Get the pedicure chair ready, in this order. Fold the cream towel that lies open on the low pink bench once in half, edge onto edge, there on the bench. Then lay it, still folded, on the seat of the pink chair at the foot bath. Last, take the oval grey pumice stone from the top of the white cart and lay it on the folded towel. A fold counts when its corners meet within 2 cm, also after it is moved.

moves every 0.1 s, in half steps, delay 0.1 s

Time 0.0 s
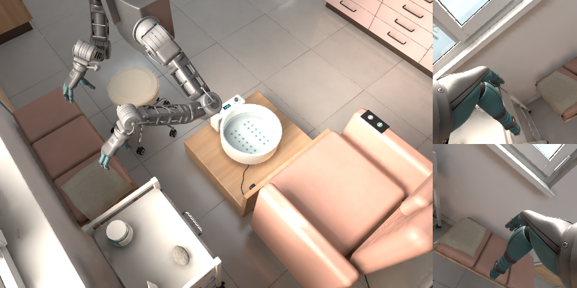C561 R342801487500600499423499437096t515488623i521606624m504606625r487607622e347813570 L399791402499600499578501563096t515512623i521394624m504394625r487393622e489783457

hold
B500505501
B500518504
B500534508
B500545510
B501546510
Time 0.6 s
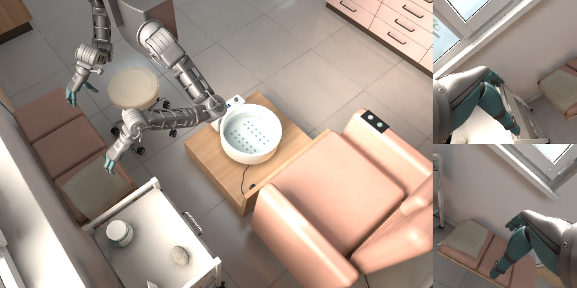C561 R351801477500600499424499435096t515488623i521606624m504606625r487607622e354813560 L409791393500600499576501565096t515512623i521394624m504394625r487393622e498783449

B501537508
B500520505
hold
hold
hold
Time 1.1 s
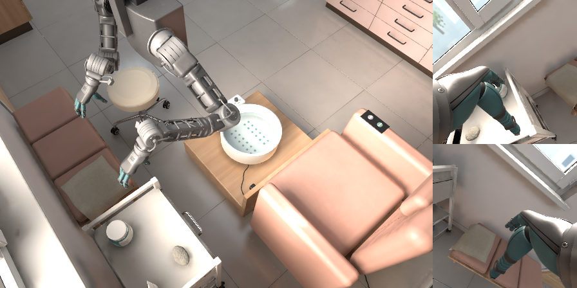C561 R359801467500600500425500434096t515488623i521606624m504606625r487607622e361813550 L419791385499600499575501566096t515512623i521394624m504394625r487393622e507783442

hold
hold
hold
hold
hold
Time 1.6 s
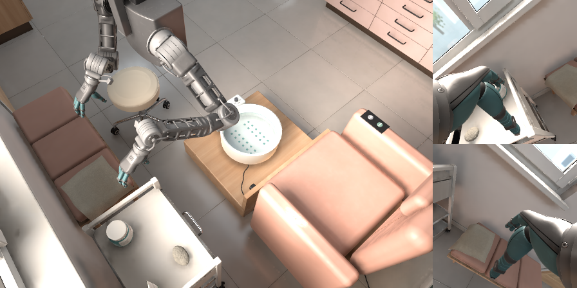C561 R358801468500600499425499434096t515488623i521606624m504606625r487607622e360813551 L418791385499600499575501566096t515512623i521394624m504394625r487393622e506783442

R500502500t500501500i500499500m500499500r500499500 L500502500t500499500i500501500m500501500r500501500
R496510499500498500500t500512501i500488501m500488500r500488500e489502509 L493508505t500489501i500512501m500512500r500512500
R490524499500496502500t500509501i500487501e475502521 L486518512500498500500t500491501i500513501r500512500
R480546499498494502500t500507501i500494501m500490500r500490500e462506537 L473536520498494502500t500493501i500506500m500510500r500510500
R470566498498490502500t500504500i500498500 L462554529498492502500t500497500m500500499
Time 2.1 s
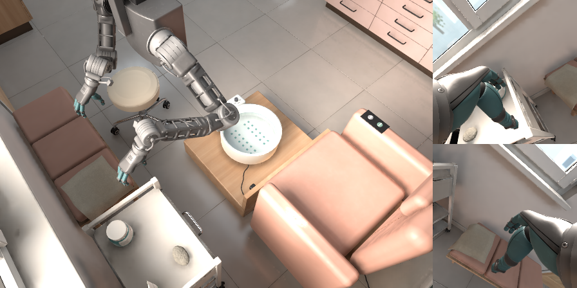C561 R357804467499600499426498432082t515497624i521594625m504595625r488596622e358813553 L416793386499600499574501567083t515503624i521407625m504405625r488404622e506784443

R464586497495486503500t500510501i500495500m500499500 L452570538497492504500t500489501i500505501m500502500
R460596496495484505500t500503500i500498500m500499500 L446576541497490504500t500497500i500502500
R458602498495484503500t500510501i500496501m500496500e470504572 L444582543497490504500t500490501i500507501m500505501
R454602496495486503500t500497500i500502500m500499500e459496563 L441580544495490503500t500503499i500499499m500501500
R450600495495488503500e464494552 L441580544495490503500i500498500
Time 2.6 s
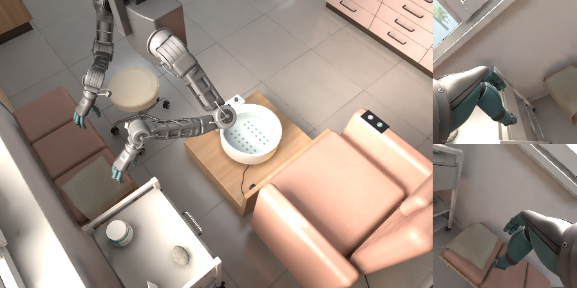C561 R347828466496600496436494424069t515507625i521590626m504591625r488593622e350816570 L403813396497600496568505573069t515494625i521411626m504409626r488407622e504790446

R448598495496492501500e478496541 L441580544497490504500
R446596494498494502500t500498499e486496528 L441580544497492504500t500502500
R446596494e489496519 L439580546498492502500
R448596495e493498509 L435576545
R454594498e497500504 L435572547500498502500
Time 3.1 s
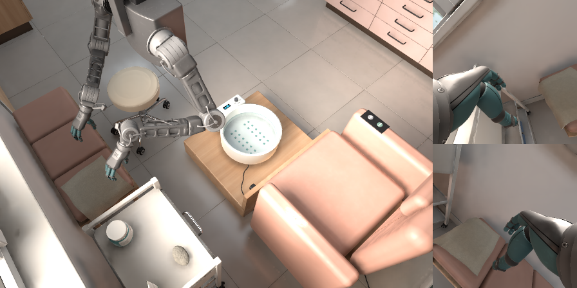C561 R331857465495600494440492420076t515502624i521593626m504592625r488593622e344814579 L384836409495600494562508578076t515499624i521408626m504408625r488407622e490805454

R464586497e500500498 L435572547
R478576499 L434572549
R488554498 L432570549
R496534499 L432570549
R500516500 L439574546
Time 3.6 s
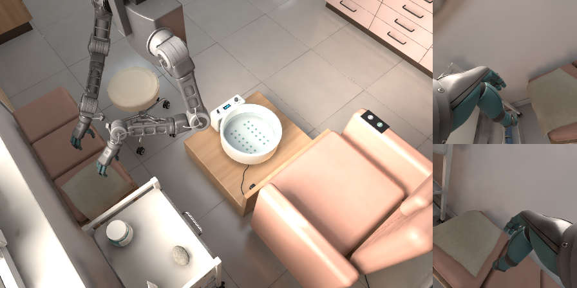C561 R325874464494600493440491420076t515501624i521593626m504592625r488593622e345815578 L366855422495600494562508578076t515499624i521408626m504408625r488407622e474814464

R502506500 L448576539
L462572529
L475564519
L489548509
L498532502
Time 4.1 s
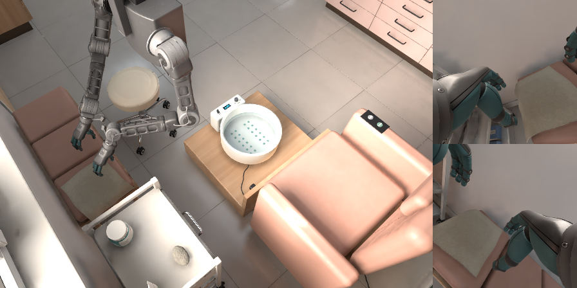C561 R325875464494600493440491420076t515501624i521593626m504592625r488593622e345815578 L357873429495600494562508578076t515499624i521408626m504408625r488407622e465818470

L500516500
L500506500
hold
hold
R500504500 L500502500
R500514500e498514502 L500512500e501512496
